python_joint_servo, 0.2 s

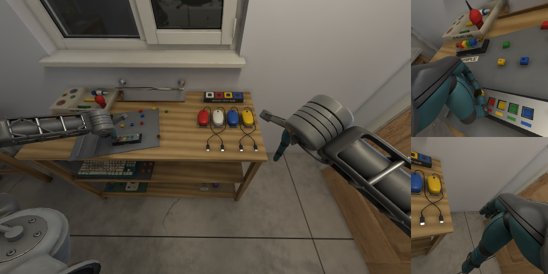R joints 97 16 -85 91 -119 87 -106, 578 40 236, 0 0 -100, 100 0 0, 96, tips 15 -12 123, 21 106 124, 4 106 125, -13 107 122. L joints 58 115 -88 117 50 -69 113, 265 677 27, 0 -1 -100, 4 -100 1, 5, tips 19 -32 107, 18 -60 108, 7 -45 62, -10 -42 56. Torso joints 389. Camera 216 49 626, 46 40 -80, 66 -76 0
right.servo_j([1.689, 0.271, -1.475, 1.580, -2.077, 1.523, -1.846])
right.gripper.move(0.096)
right.move_thumb(0.015, -0.012, 0.123)
right.move_index(0.021, 0.106, 0.124)
right.move_middle(0.004, 0.106, 0.125)
right.move_ring(-0.013, 0.107, 0.122)
left.servo_j([1.016, 2.003, -1.540, 2.040, 0.870, -1.199, 1.965])
left.gripper.move(0.005)
left.move_thumb(0.019, -0.032, 0.107)
left.move_index(0.018, -0.060, 0.108)
left.move_middle(0.007, -0.045, 0.062)
left.move_ring(-0.010, -0.042, 0.056)
torso.move(0.389)

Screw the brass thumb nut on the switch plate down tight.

right.servo_j([1.690, 0.272, -1.475, 1.580, -2.077, 1.524, -1.847])
left.servo_j([0.993, 2.061, -1.563, 2.064, 0.818, -1.019, 1.816])
left.gripper.move(0.000)
left.move_thumb(0.020, -0.051, 0.095)
left.move_index(0.022, -0.040, 0.096)
